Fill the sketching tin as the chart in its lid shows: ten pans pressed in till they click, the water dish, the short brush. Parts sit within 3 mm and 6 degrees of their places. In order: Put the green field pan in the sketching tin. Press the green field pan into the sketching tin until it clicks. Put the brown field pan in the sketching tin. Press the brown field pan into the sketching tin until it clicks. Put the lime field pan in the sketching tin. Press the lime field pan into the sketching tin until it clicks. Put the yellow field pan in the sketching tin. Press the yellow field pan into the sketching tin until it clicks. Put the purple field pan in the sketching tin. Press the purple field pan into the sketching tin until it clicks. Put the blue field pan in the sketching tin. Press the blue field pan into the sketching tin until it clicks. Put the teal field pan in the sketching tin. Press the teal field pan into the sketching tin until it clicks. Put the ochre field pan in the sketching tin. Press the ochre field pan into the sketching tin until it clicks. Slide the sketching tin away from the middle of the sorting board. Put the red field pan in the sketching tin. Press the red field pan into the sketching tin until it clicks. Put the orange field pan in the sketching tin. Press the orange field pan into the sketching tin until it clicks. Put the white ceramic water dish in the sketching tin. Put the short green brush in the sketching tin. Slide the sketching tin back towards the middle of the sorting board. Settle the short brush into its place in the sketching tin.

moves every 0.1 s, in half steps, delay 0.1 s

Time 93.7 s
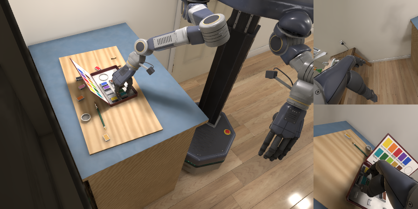C550 R478710438500600500416500445013t515527624i515566625m506545563r490543556l478542551e562620439 L602658350500600500550500586096t515512623i521394624m504394625r487393622l472396602e674655391

R500508502
R500504502
R500504502
R500504502500498500500
hold
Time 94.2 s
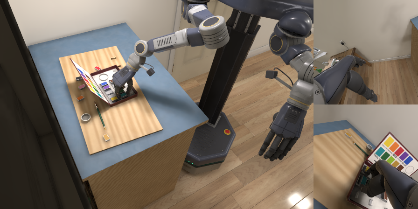C550 R478711438500600500416500445013t515527624i515566625m506545563r490543556l478542551e562622438 L602658350500600500550500586096t515512623i521394624m504394625r487393622l472396602e674655391

hold
R500502502t501516496i502485496
R499500504t500505499i500495499
R499496504t500499500i500501500
R500492502t500498500i500502500
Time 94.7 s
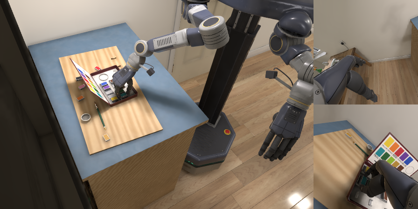C550 R478711438500600500417500444015t515526624i515567625m506545563r490543556l478542551e562622438 L602658350500600500550500586096t515512623i521394624m504394625r487393622l472396602e674655391

R500482502t500497500i500503500e499480506
R501476504t500496500i500504500e498472508
R508482510501500496500t500496500i500504500m500499505r500498503l500499504
R517492516503500495500m500498507r500499503l500499503
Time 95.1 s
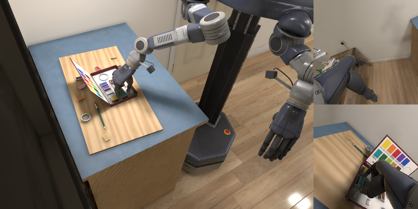C550 R479708438500600500417500444020t515522624i515571625m506545563r490543556l478542551e562618439 L602658350500600500550500586096t515512623i521394624m504394625r487393622l472396602e674655391

R520498519506500493500t500499500m500498508r500498507l501498506e512502501
R518502519506500493500m500500506r500500504l501499503e515516497
R511508513m500501504r500499503e509520496
R505512505500500498500m500500502r500500502l500500502
